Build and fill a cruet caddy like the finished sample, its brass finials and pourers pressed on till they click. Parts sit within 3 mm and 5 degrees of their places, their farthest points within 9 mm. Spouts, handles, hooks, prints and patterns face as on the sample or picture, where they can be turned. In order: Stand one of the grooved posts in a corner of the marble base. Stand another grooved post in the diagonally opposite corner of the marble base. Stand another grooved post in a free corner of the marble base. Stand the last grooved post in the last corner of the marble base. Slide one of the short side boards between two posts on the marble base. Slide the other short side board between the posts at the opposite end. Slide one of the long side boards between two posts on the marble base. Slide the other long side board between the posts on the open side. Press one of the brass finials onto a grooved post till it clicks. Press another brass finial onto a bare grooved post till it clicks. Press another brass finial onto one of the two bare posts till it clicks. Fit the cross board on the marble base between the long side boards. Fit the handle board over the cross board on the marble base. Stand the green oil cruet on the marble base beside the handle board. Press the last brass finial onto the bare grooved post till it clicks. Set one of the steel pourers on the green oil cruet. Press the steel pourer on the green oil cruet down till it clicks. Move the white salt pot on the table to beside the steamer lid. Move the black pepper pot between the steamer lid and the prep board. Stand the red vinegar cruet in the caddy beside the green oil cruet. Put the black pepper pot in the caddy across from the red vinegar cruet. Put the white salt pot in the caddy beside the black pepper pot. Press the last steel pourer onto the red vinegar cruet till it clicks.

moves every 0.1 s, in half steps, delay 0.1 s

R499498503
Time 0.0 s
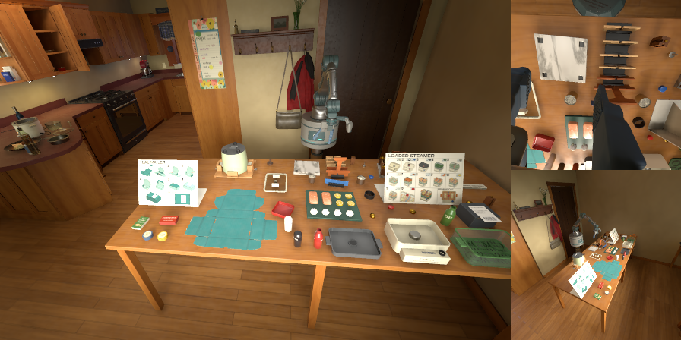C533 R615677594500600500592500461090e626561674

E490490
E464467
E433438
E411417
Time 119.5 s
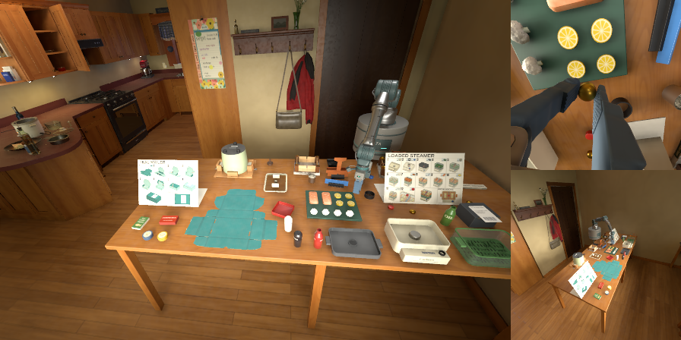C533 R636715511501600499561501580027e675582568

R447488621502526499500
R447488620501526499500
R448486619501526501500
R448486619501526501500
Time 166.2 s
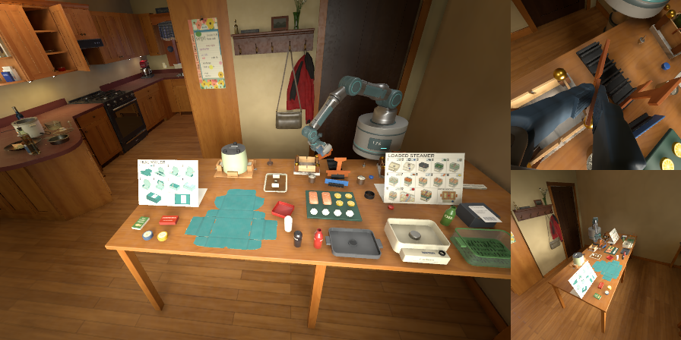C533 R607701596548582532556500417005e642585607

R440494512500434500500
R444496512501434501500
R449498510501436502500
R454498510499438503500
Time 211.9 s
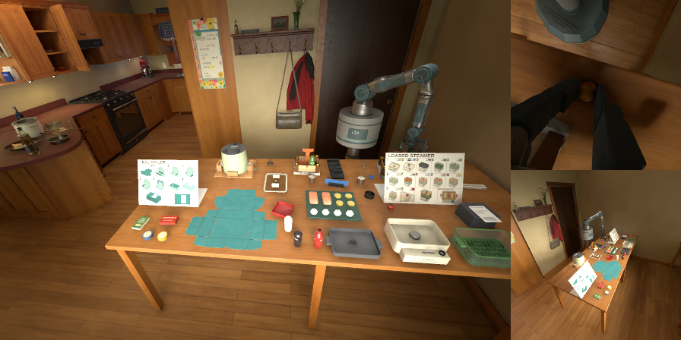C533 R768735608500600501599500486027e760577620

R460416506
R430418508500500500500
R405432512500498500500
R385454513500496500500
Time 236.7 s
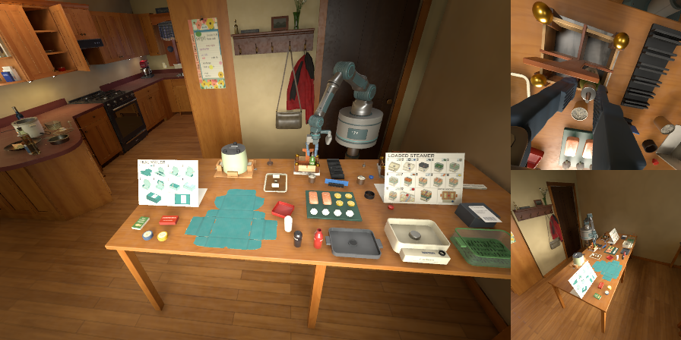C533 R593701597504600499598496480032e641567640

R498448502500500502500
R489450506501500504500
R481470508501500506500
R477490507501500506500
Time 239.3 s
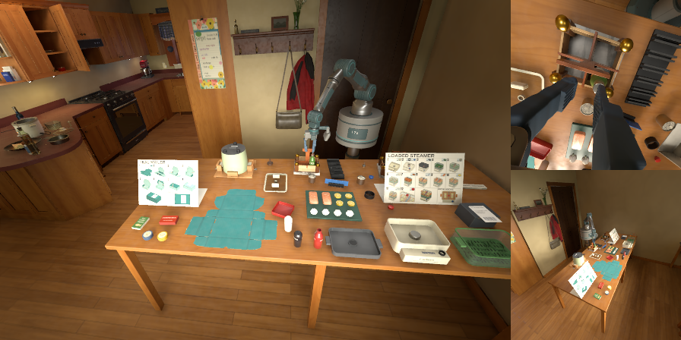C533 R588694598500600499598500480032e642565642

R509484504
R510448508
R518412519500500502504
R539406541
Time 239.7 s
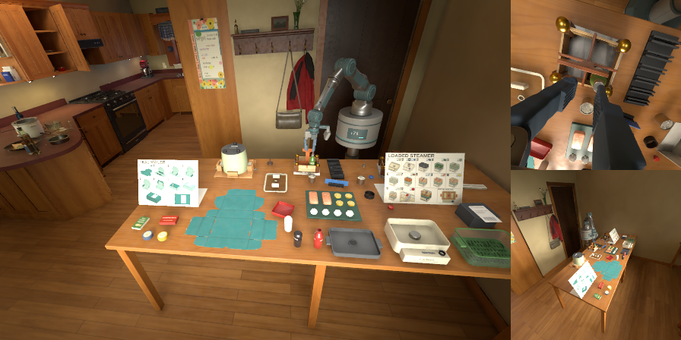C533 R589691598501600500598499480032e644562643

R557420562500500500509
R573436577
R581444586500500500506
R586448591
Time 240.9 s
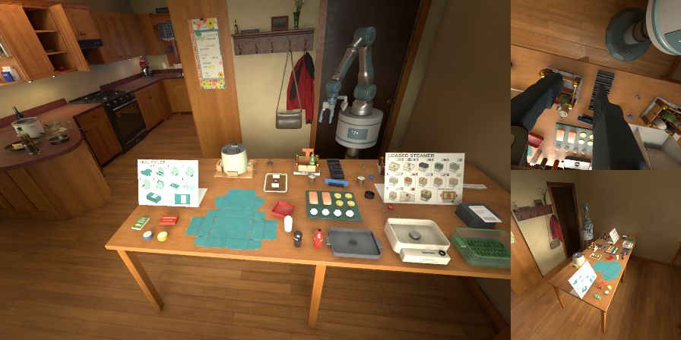C533 R626657639500600499598500480054e681524677

hold
hold
B500497500
B501492501
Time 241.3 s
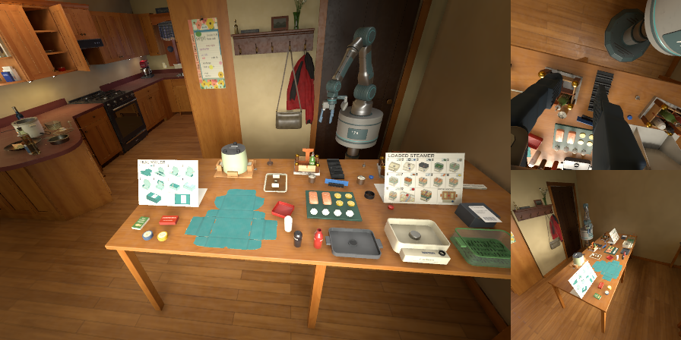C533 R626657639500600500598500480054e680524677

B501486502
B502479502
B502473502
B503468503
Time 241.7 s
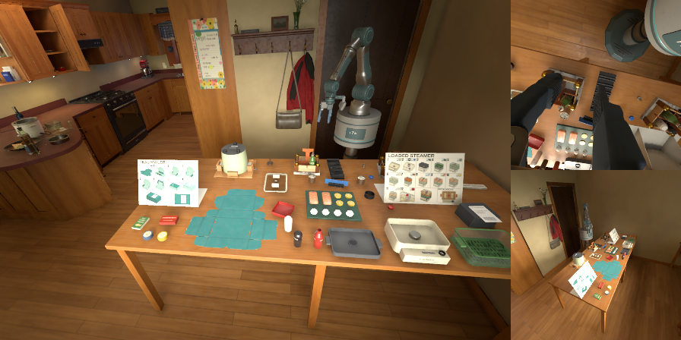C533 R620657640500600500598500481054e672524679

B503463504
B504457505
B504452505
B505448505
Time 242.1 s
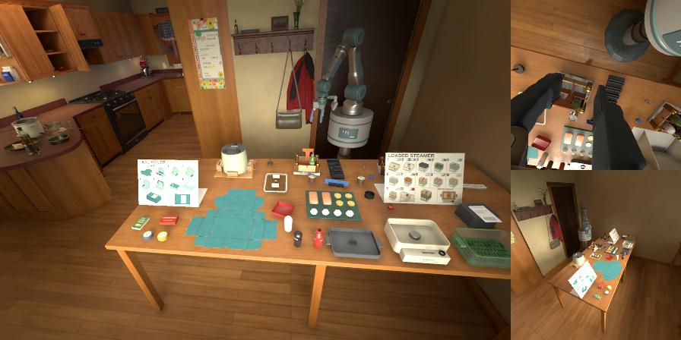C533 R608657644500600500598500482054e661524682

B505443506
B505439506
B505436507
B506433507
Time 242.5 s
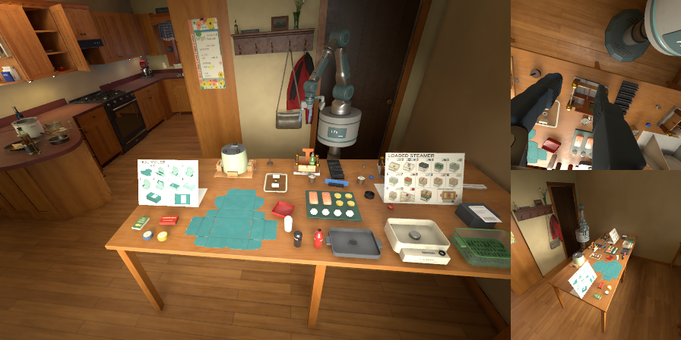C533 R586657649500600500599500484054e639524689

B507430507
B507427507
B507426507
B506425508
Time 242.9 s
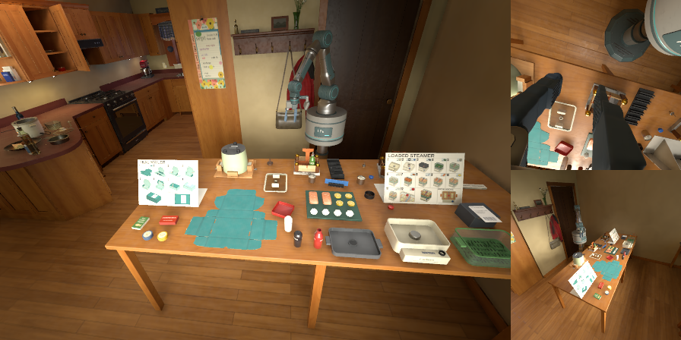C533 R556657656500600500599500486054e604524698

B507424508
B507423508
B507424508
B506425508
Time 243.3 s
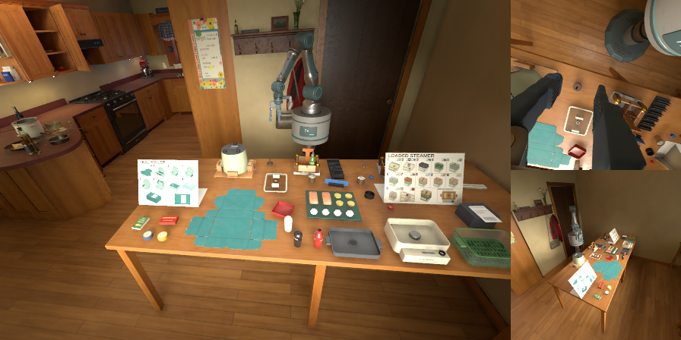C533 R530657662500600500599500488054e581524704

B506426507
B507427507
B507429507
B506432507
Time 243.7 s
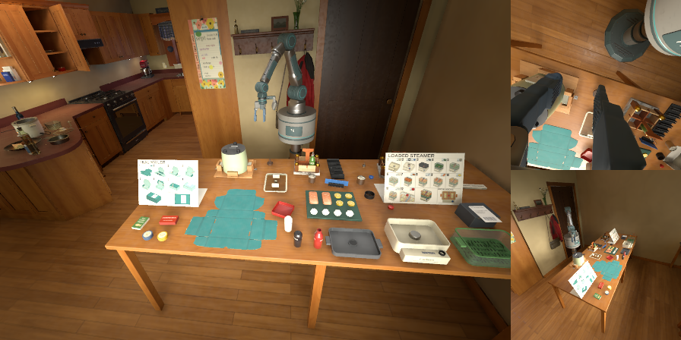C533 R497657668500600500600500490054e544524712

B505435507
B505439506
B505443506
B505447505
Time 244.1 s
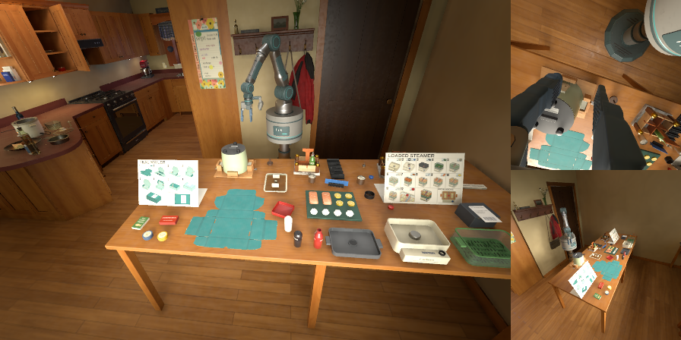C533 R472657672500600500600500492054e519524717

B505451505
B504456505
B503462504
B503467503
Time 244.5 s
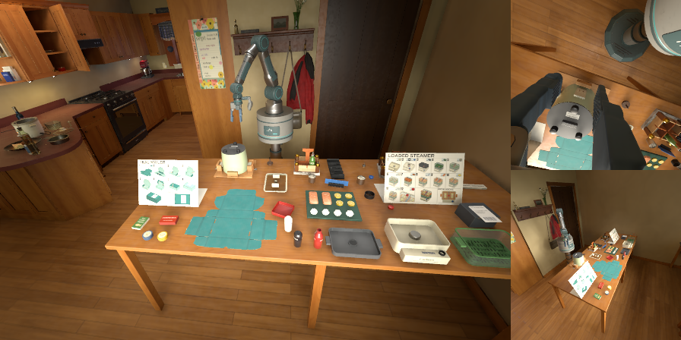C533 R454657675500600500600500494054e501524720

B502472503
B502478503
B501485502
B501491501
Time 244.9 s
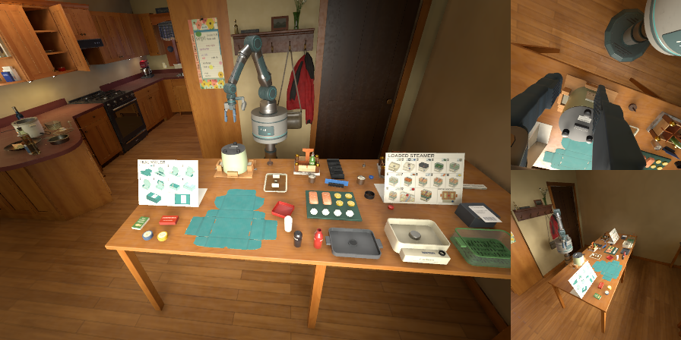C533 R444657676500600500600500494054e493524721

R504498502 B500496500
B500496500
B501492501
B502485502
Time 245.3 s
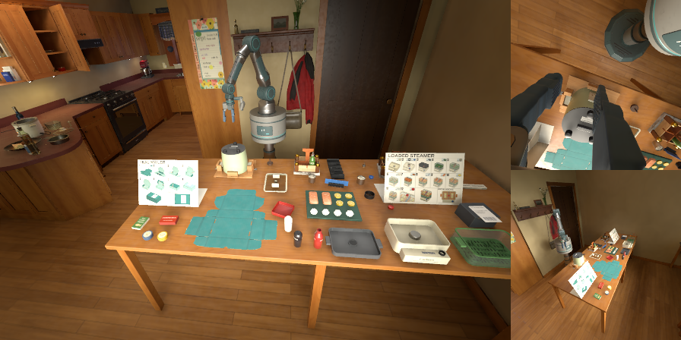C533 R442657677500600500600500495054e490524722

B502478502
B502472502
B503467503
B504461504
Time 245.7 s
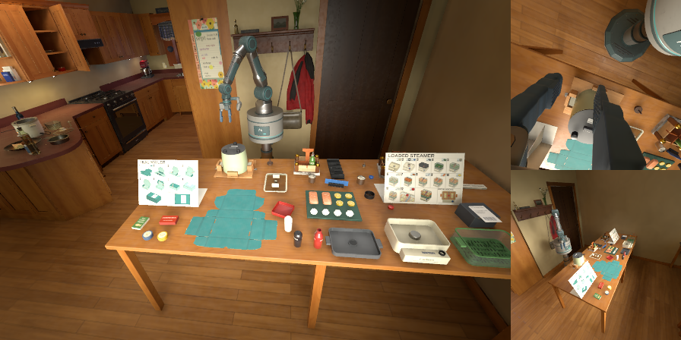C533 R434657678500600500600500495054e482524723

B504456505
B504451505
B505446505
B505442505
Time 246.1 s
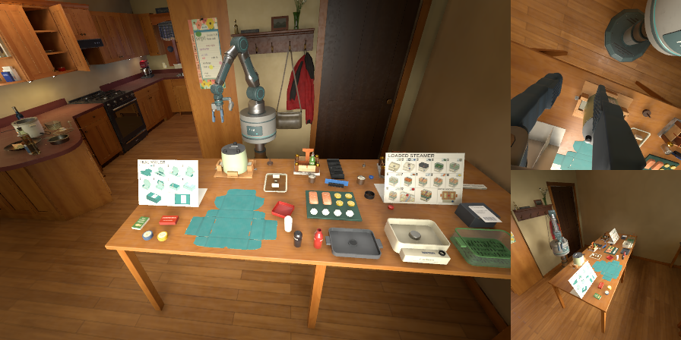C533 R415657680500600500600500497054e459524726

R500498502 B506438506
B506435507
B506431507
B506429507
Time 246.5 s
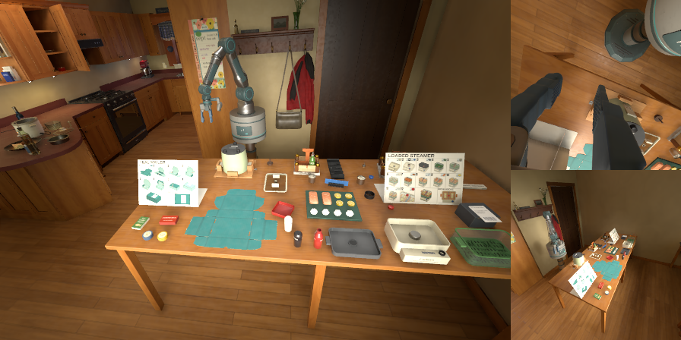C533 R393657682500600500600500498054e440524729

B507427507
B507426507
B507424507
B507424507
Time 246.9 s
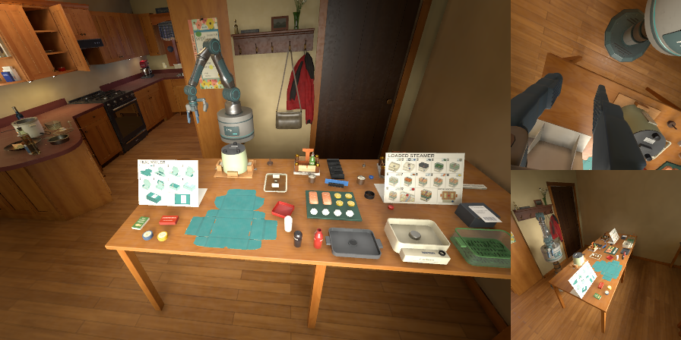C533 R365657685500600500600500500054e410524732

B507424508
B507424508
B507425507
B507427507
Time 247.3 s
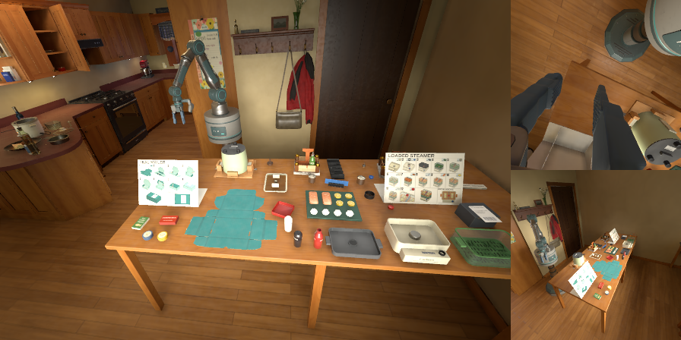C533 R331657687500600500600500503054e371524736

B506429507
B506431507
B506434506
B506438506
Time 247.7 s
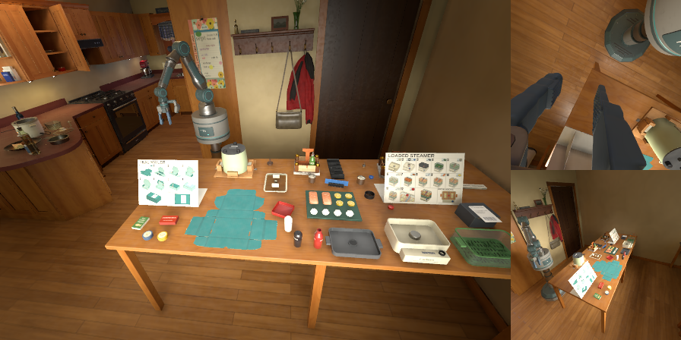C533 R306657688500600500600500504054e350524738

B505442506
B505446505
B504450505
B504455504
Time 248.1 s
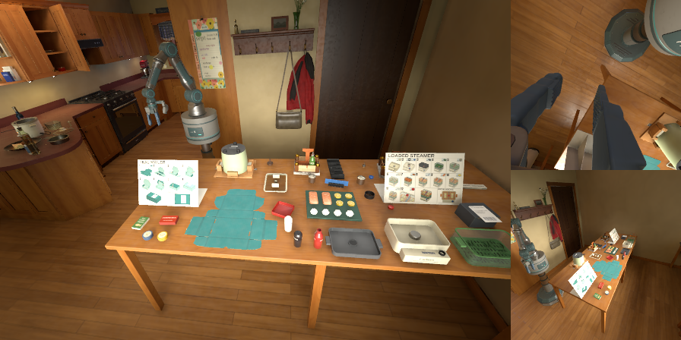C533 R280657688500600500600500506054e320524739

B504461504
B503467503
B502472503
B502478502
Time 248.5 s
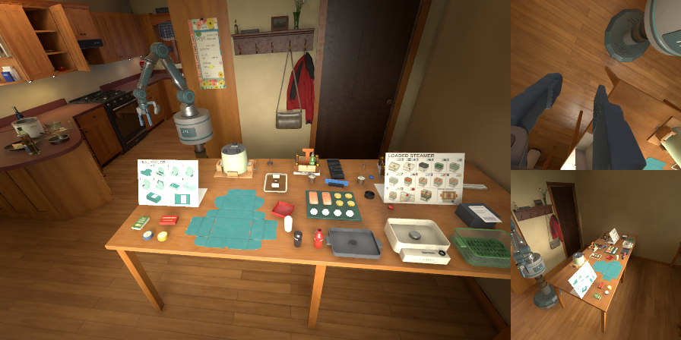C533 R266657688500600500600500507054e309524739

B502484502
B501490501
hold
hold
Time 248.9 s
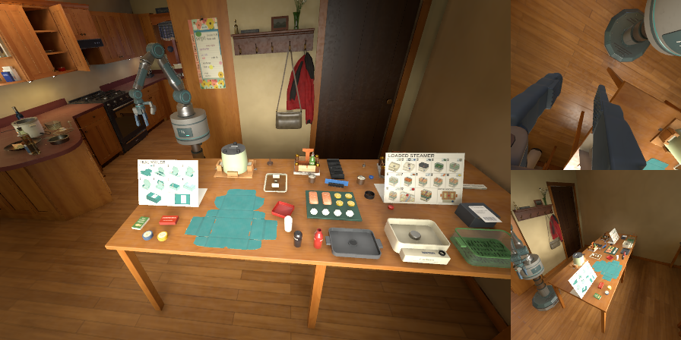C533 R259657688500600500600500508054e301524740

hold
hold
hold
hold
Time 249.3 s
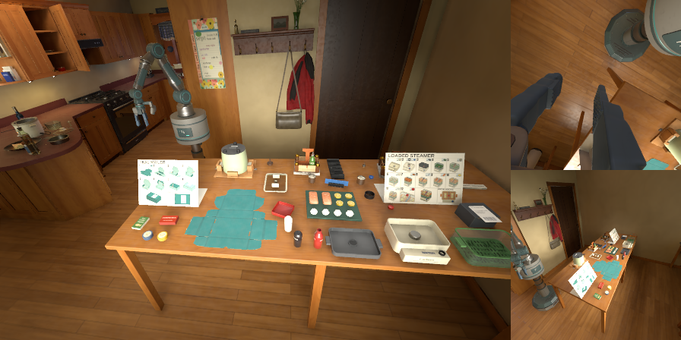C533 R259657688500600500600500508054e301524740

B500497504
B500493510
B500488518
B500484525
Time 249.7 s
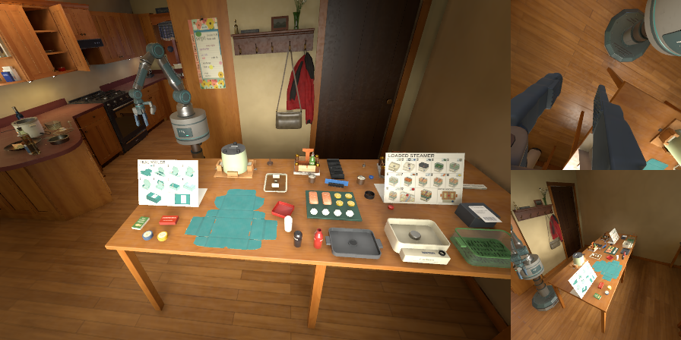C533 R259657688500600500600500509054e300524740

B500479532
B500475538
B501471544
B501467550
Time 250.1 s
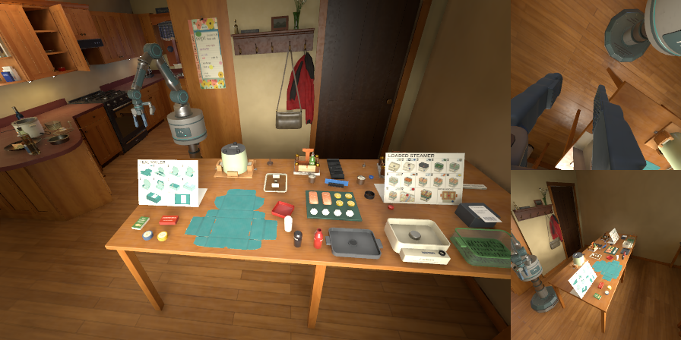C533 R259657683500600500598500519054e293524738

B501463556
B502460562
B502456567
B502453571
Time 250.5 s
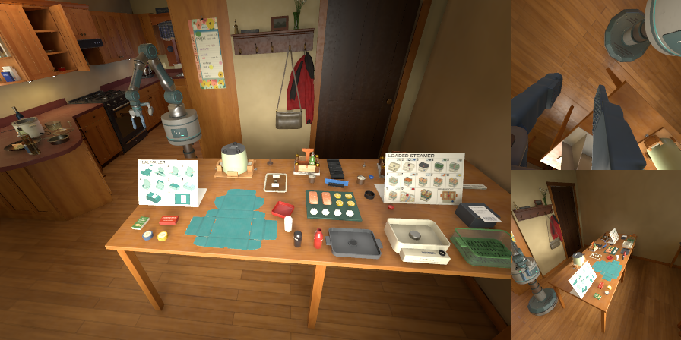C533 R259657675500600500594500533054e286524735

B502451575
B503449578
B503446581
B504445584
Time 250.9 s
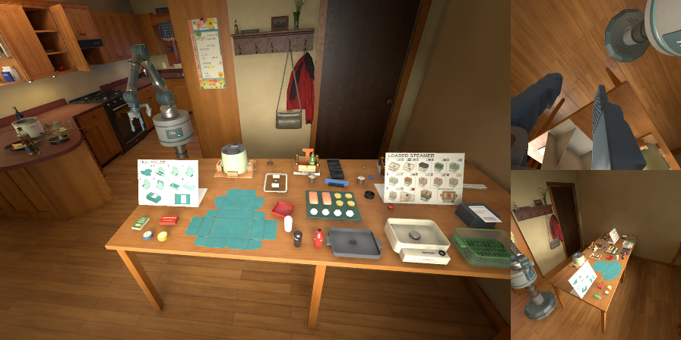C533 R261657664500600500585500553054e275524729

B504444586
B504443587
B503442588
B504443588
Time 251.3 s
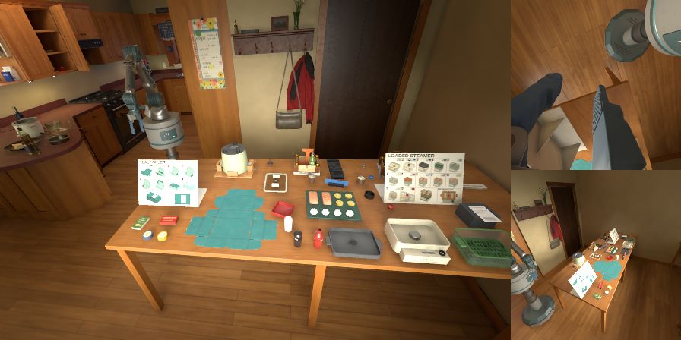C533 R267657651500600500567500574054e261524715

B504443587
B504444586
B503445584
B503446582
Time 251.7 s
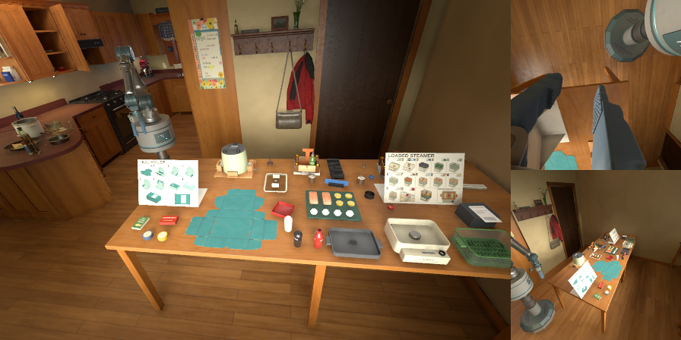C533 R276657641500600500546500589054e254524702

B503448579
B503450576
B502453572
B502456567
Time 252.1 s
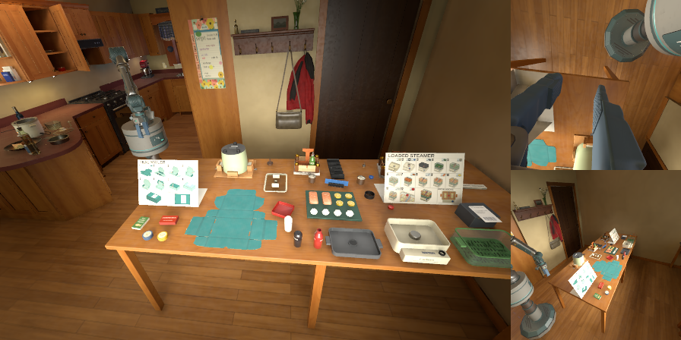C533 R286657634500600500525500597054e251524689

B502459562
B501462557
B501466552
B501470546
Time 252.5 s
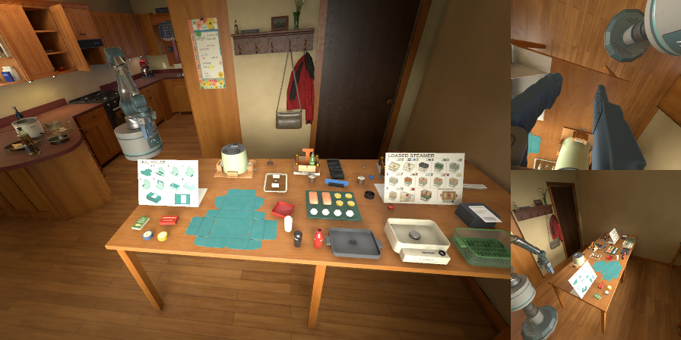C533 R293657631500600500509500600054e250524681

B501475540
B500479533
B500483526
B500487519
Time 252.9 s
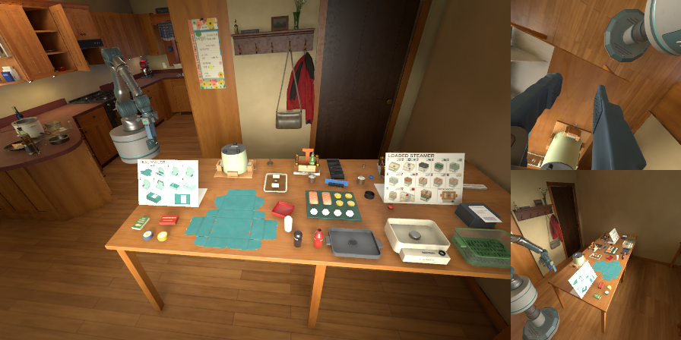C533 R300657630500600500496500600054e250524673

B500492512
hold
B500497501
B500493499
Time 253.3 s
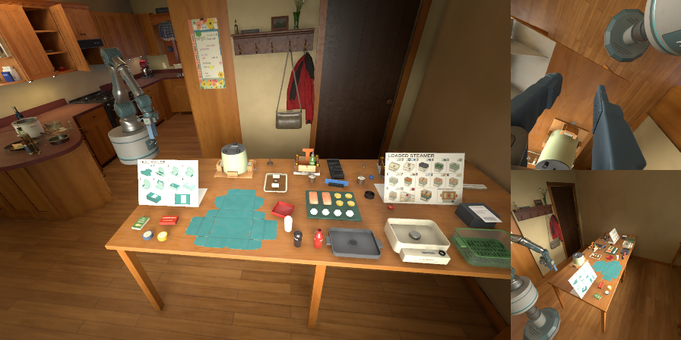C533 R301657629500600500493500600054e250524671

B500488500
B500482500
B500477500
B500472499
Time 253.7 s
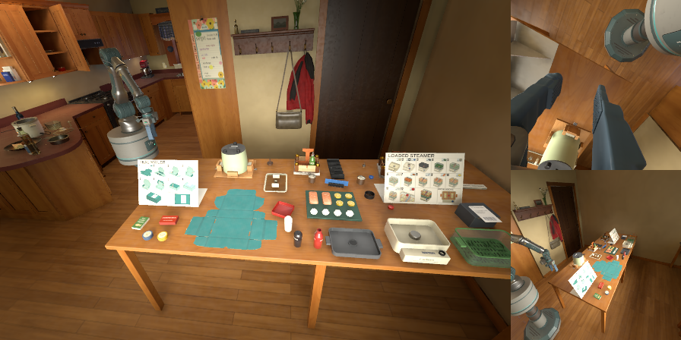C533 R301657625500600500493500600054e250524667

B500467500
B500462500
B500457500
B500453499
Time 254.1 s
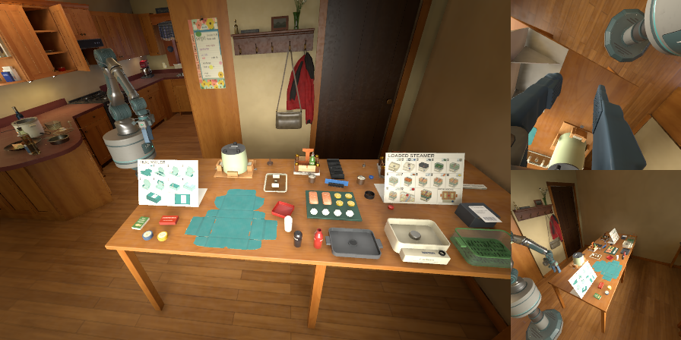C533 R299657611500600500493500600054e248524653

B500449499
B500445500
B500441500
B500438499
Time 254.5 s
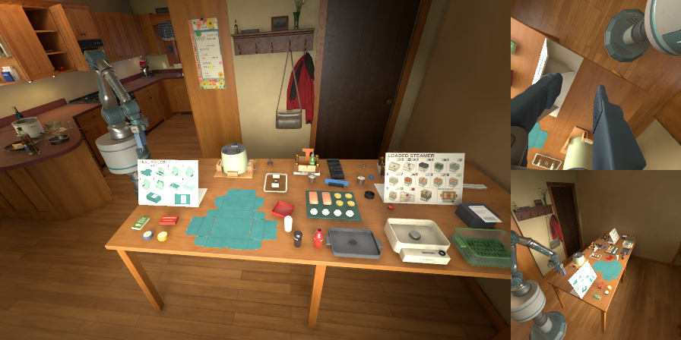C533 R296657590500600500493500600054e245524633

B500435499
B500432500
B500430500
B500428499
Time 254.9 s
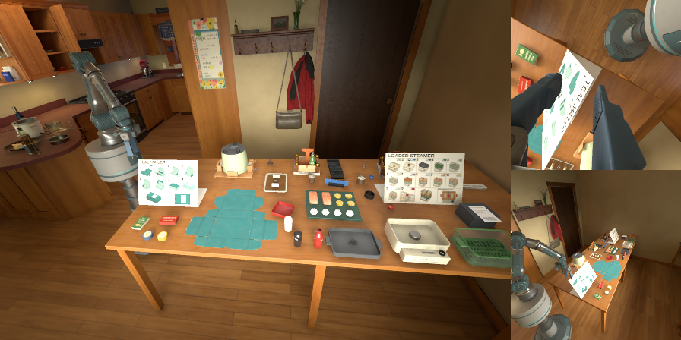C533 R292657563500600500493500600054e241524606

B500426499
B500424499
B500423500
B500422500
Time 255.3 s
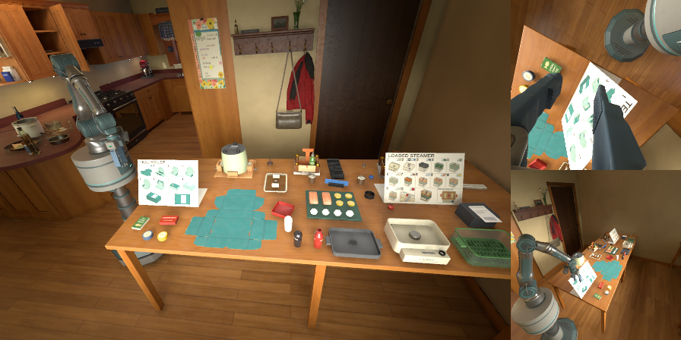C533 R287657528500600500494500600054e236524567

B500422499
B500422499
B500423499
B500424500
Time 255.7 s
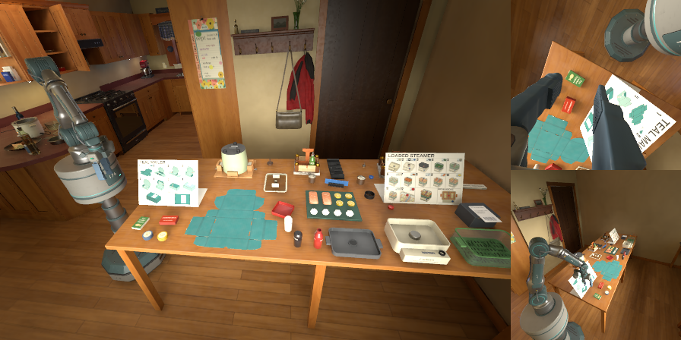C533 R283657500500600500494500600054e232524542

B500425499
B500426499
B500428499
B500431500
